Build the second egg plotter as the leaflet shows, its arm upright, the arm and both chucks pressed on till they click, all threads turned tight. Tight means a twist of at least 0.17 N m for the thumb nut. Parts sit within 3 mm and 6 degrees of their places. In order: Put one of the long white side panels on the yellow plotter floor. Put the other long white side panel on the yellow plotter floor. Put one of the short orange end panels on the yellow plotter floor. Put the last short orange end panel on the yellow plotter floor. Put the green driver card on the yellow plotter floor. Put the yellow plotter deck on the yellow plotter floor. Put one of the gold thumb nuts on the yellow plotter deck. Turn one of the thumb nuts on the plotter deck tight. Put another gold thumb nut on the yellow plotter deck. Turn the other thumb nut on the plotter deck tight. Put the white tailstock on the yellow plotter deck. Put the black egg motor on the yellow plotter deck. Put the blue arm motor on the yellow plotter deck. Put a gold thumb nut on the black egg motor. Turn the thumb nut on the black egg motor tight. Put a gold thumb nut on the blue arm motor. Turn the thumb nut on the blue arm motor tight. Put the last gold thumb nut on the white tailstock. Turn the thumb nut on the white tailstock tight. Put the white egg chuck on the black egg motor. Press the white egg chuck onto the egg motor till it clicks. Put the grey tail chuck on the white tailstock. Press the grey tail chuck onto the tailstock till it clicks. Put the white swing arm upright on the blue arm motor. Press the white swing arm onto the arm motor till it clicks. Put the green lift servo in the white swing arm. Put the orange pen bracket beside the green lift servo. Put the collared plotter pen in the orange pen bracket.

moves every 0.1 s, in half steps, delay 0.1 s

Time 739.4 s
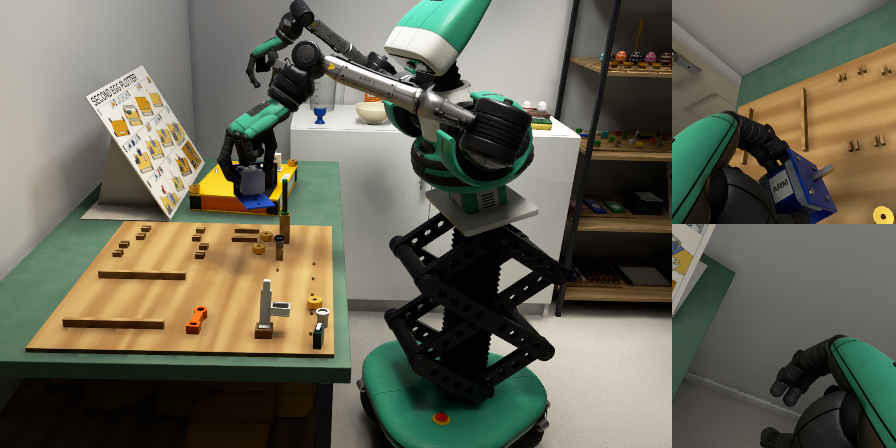C523 R453586708500600500402500517026t515526624i524568625m507567625r490540566l478539559e534581749 L466590519500600500593500536036t515479624i524428626m506428625r490457556l478458551e569565504

L477494598503548501500
L478494600501550502500
L478496600501550502500e467486515
L477496603502550499500
L476496601502548499500
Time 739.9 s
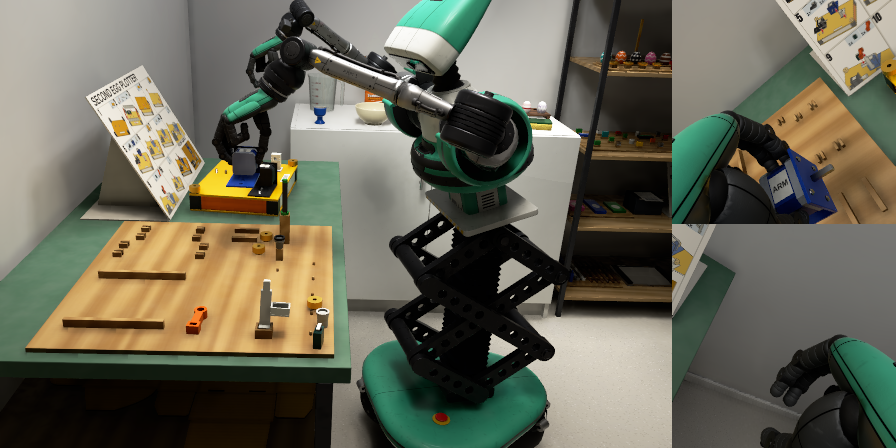C523 R452586708500600500402500517026t515526624i524568625m507567625r490540566l478539559e534581749 L461589544500600500600500493036t515479624i524428626m506428625r490457556l478458551e561563507

L476498601502548499500
L477500598501548502500
L477500598501550502500e445492533
L477500598503550501500
L479500597502550499500
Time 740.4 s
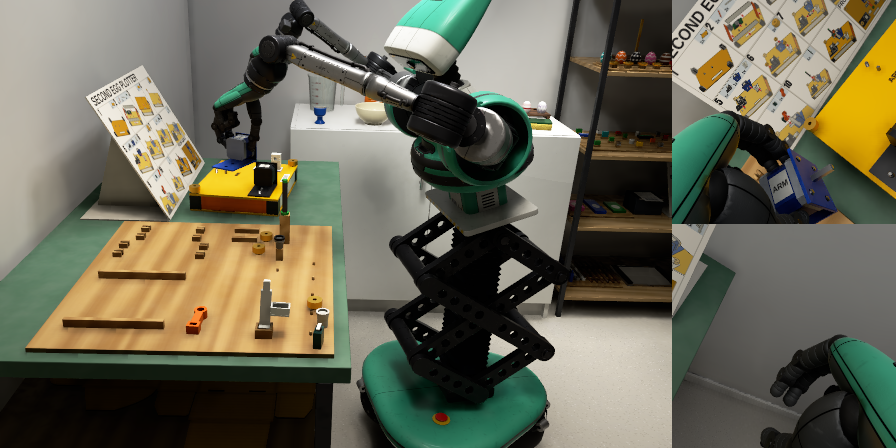C523 R452586708500600500402500517026t515526624i524568625m507567625r490540566l478539559e534580749 L455589569500600500588500452036t515479624i524428626m506428625r490457556l478458551e548561514

L480504594500548500500
L479506593501548502500
L480506590501548502500e442510553
L482508586502550499500e441510563
L485508583500550500500e446514565
